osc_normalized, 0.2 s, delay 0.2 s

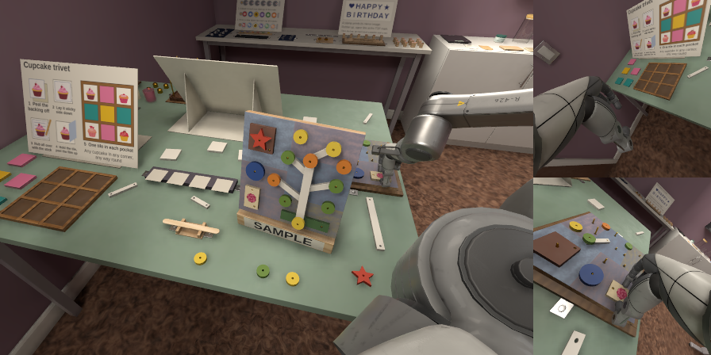R 370 -655 24, 1 0 -100, 66 -75 1, 18, tips 16 28 122, 17 76 123, 7 48 69, -11 46 62. L 605 240 243, 0 0 -100, -99 -17 0, 24, tips 15 -23 122, 17 -79 123, 6 -47 80, -11 -43 71. Base. Head -36 42. Camera 121 -51 521, 60 -44 -67, -59 -81 0

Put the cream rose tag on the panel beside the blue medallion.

[0.001, 0.000, 0.003, 0.000, 0.000, 0.000, 0.63, 0.000, -0.017, 0.001, -0.003, 0.019, 0.000, 0.000, 0.000, 0.000, 0.000, 0.000, 0.000, 0.000, 0.000, 0.000, 0.000, 0.000, 0.000, 0.54, 0.000, 0.000, 0.000, 0.000, 0.000, 0.000, 0.000, 0.000, 0.000, 0.000, 0.000, 0.000, 0.000, 0.000, 0.000, 0.000, 0.000]
